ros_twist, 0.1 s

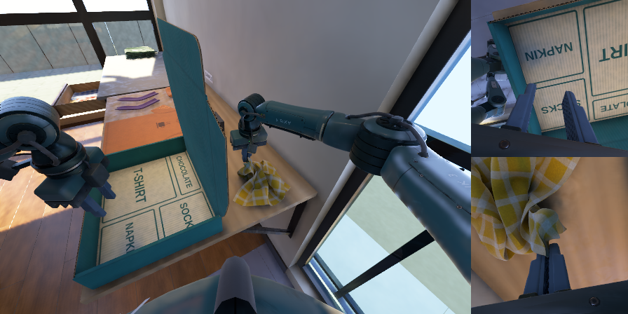R 597 -39 910, 12 3 -99, -26 97 0, 2. L 347 292 998, 5 0 -100, 100 0 5, 34. Base. Head 0 41. Camera 113 0 1340, 75 0 -66, 0 -100 0

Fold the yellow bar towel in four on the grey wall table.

right_twist: {linear: {x: -0.016, y: -0.026, z: 0.110}, angular: {x: 0.04, y: -0.15, z: -0.02}}
right_gripper: {position: 0.003}
left_twist: {linear: {x: 0.000, y: 0.000, z: 0.000}, angular: {x: 0.00, y: 0.00, z: 0.00}}
left_gripper: {position: 0.034}
cmd_vel: {linear: {x: 0.000, y: 0.000}, angular: {z: 0.00}}
head: {pan: 0.00, tilt: 0.00}
